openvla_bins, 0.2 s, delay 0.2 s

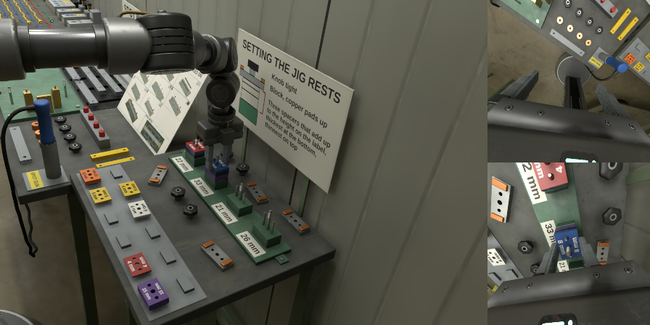R -69 -1 1119, -10 84 53, 84 -22 49, 39. L -659 -359 1068, -10 84 53, 79 39 -48, 110. Base. Camera 683, 10 -84 -53

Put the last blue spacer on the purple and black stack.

128 128 128 128 128 128 117 128 128 128 128 128 128 255 128 128 128
